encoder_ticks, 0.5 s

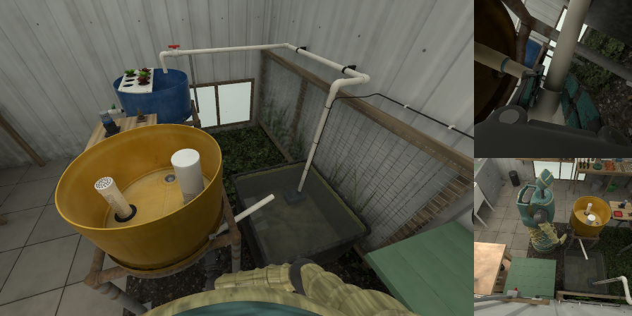R joints 30 12 82 62 111 -79 -149, 663 68 434, 100 6 7, 8 -15 -99, 41. Torso joints 640. Base. Head -9 41. Camera 134 -13 1496, 74 -11 -66, -15 -99 0
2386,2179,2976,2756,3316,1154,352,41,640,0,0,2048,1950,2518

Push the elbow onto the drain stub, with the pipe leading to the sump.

2388,2078,3053,2569,3381,1120,354,30,640,0,0,2048,1951,2518
